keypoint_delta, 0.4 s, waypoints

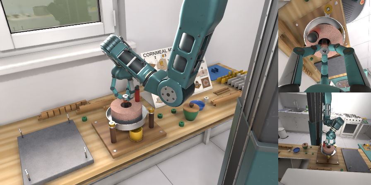R -66 463 787, 0 100 -1, -40 -1 -92, 25, tips 0 -22 152, 18 11 152, -17 10 152. Base. Camera 633, -1 50 87, 100 2 0

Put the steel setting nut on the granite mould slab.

R501499499470500485529501518t500518493i479488488m519489489 B500500500
